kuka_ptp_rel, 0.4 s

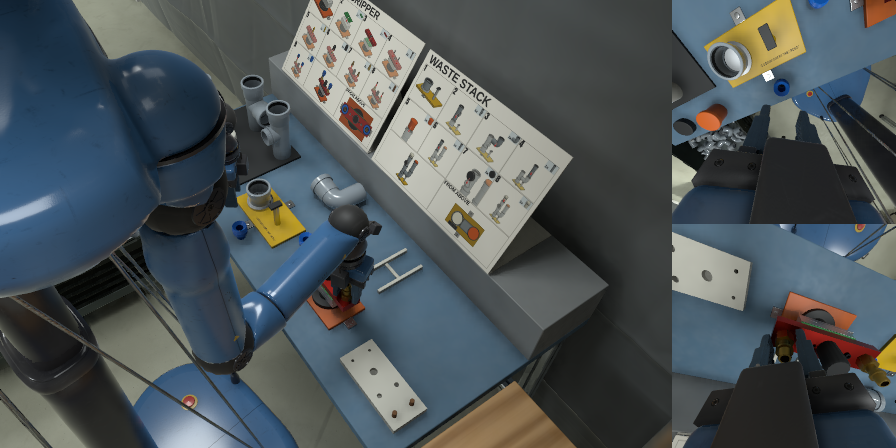R joints -7 -6 102 0 -96 167, 397 -176 108, 0 0 -100, -33 94 0, 34. L joints -8 -10 115 0 -105 -37, 368 173 161, 0 0 -100, -71 -71 0, 39. Torso joints 795. Base. Camera -120 -689 1204, 44 47 -77, 72 -69 0

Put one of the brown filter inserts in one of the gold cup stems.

R: PTP_REL {A1 0.14, A2 0.16, A3 6.48, A4 0.01, A5 -6.61, A6 -1.12}
R: GRIP(21.9)
